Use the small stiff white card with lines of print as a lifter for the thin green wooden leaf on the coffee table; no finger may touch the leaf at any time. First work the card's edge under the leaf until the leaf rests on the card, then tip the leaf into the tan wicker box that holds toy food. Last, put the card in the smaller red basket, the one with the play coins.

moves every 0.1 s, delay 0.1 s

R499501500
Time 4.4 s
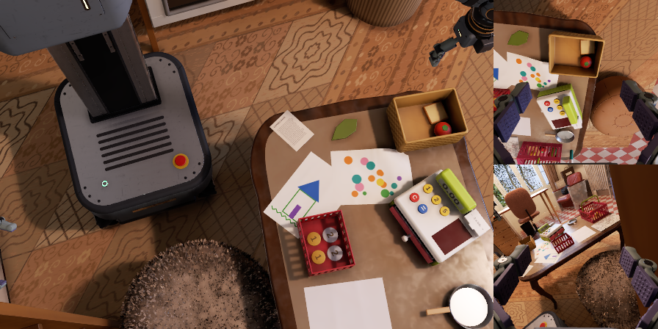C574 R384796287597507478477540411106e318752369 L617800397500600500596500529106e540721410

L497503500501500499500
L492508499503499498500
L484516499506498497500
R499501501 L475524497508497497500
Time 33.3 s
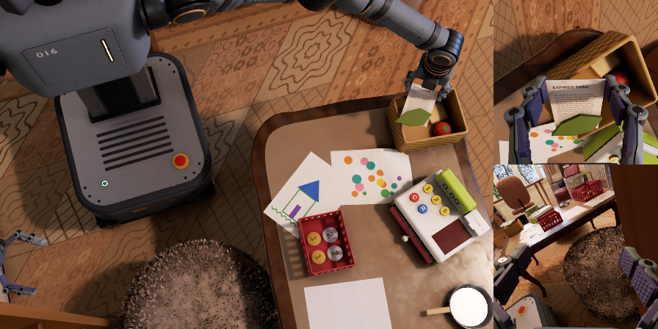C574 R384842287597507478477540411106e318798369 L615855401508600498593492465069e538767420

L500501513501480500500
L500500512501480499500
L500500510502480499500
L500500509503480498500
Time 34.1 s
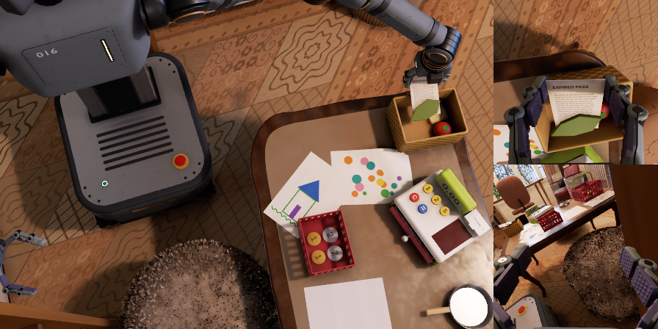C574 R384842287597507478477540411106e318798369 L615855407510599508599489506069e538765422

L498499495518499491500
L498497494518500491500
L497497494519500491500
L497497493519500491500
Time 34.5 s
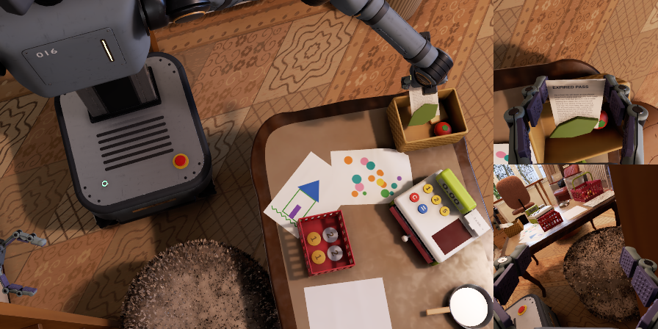C574 R384842287597507478477540411106e318798369 L614855406520594528598478504069e538766422

L497497492518500492500
L498497494513500494500
hold
hold
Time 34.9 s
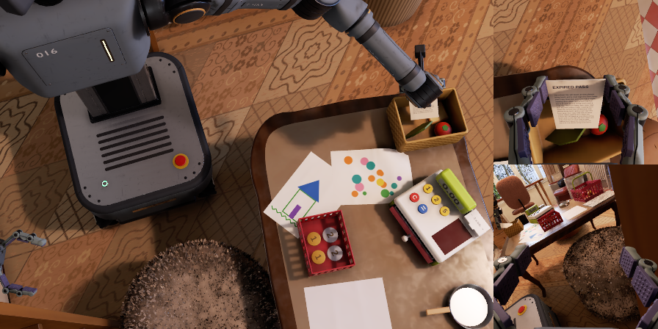C574 R384842287597507478477540411106e318798369 L613854403527585544595470500069e536773419

hold
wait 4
L500500500
R500496500e498494500 L500495500e501492501
R500488500e498486500 L500487500e501484501
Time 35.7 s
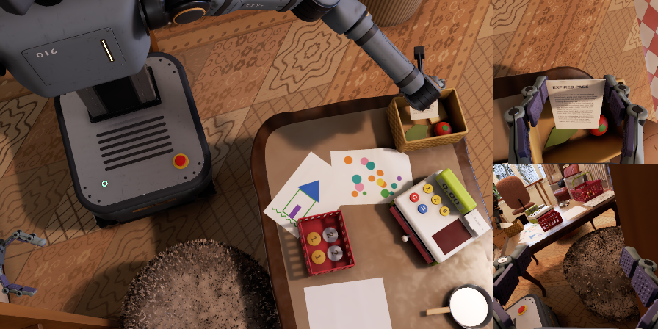C574 R384842287597507478477540411106e318798369 L613854403528585545595469499069e536774419

R499478500e497476500 L500477500e502474502
R499471501e495469500 L500470500e503466503
R499469501e494467500 L500468500e503464503
R499471501e495469500 L500470500e502466503
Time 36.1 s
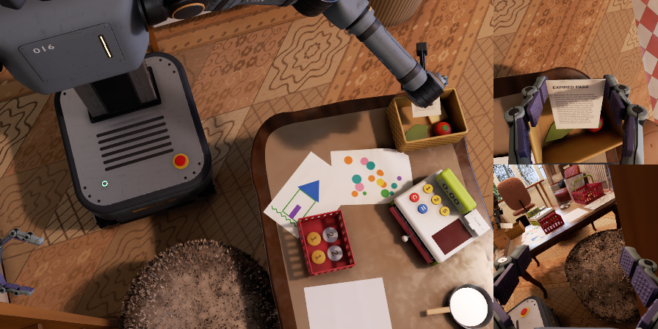C574 R384836287597507478477540411106e317792369 L613848403528585545595469499069e536768419

R499473500e497471500 L500473500e502469501
R499478500e501474499 L500478501e500474500
R499485500e504481499 L500485501e498482498
hold
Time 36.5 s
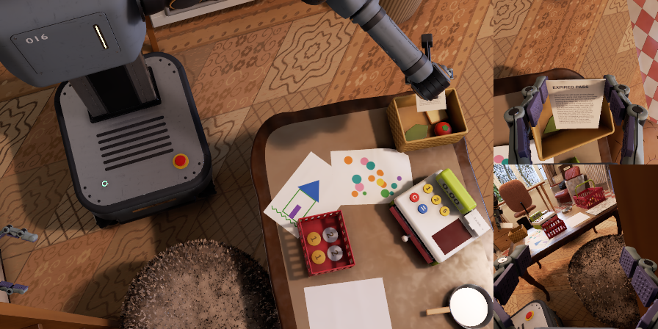C574 R384826287597507478477540411106e316783369 L613838403528585545595469499069e536758420

R500499500
hold
hold
hold
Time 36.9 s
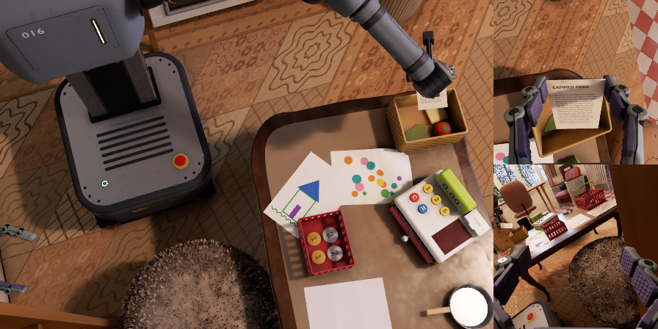C574 R384824287597507478477540411106e318781369 L613837403528585545595469499069e536757419

L491500492500505501500
L481501483500510503500
L467503471501517506500
L457504462502522509500
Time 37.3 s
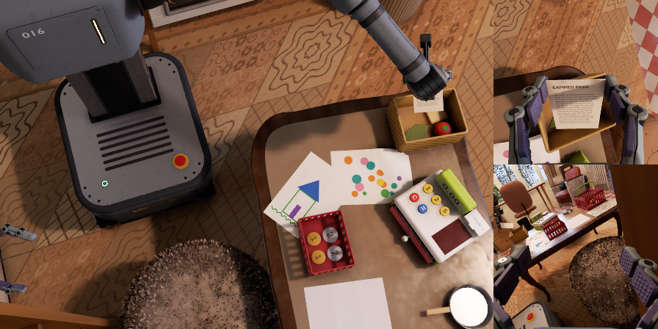C574 R384824287597507478477540411106e318781369 L610837400530585544595470493069e536755421

L451505455503525510500
L449505451504526511500
R499501500 L449505447504526510500
L451506443505526509500
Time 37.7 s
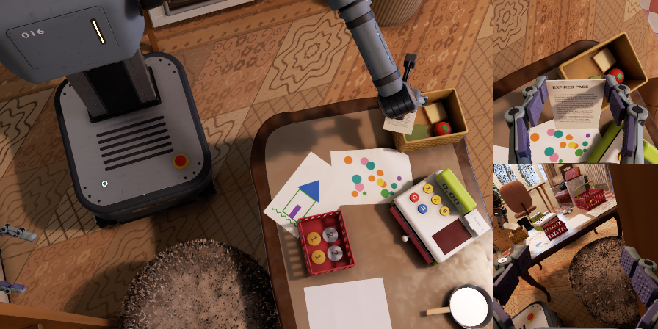C574 R384824287597507478477540411106e318781369 L595838386532587539592481466069e536752424

L453506438506527507500
L456506433507528505500
L459505429507528503500
L462505426506528501500
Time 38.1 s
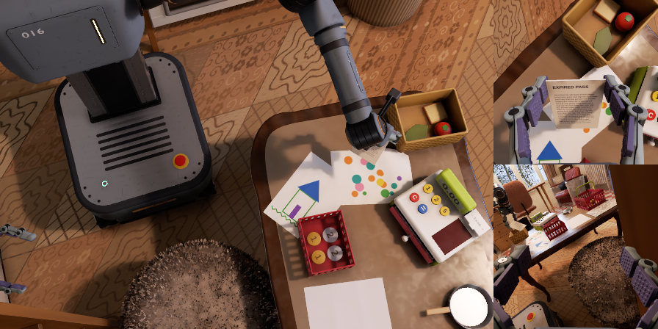C574 R384824287597507478477540411106e318781369 L580840367536587534579492439069e529767420

L465505425506527499500
L468506425505527498500
L470506424505527497500
L471506424504527496500
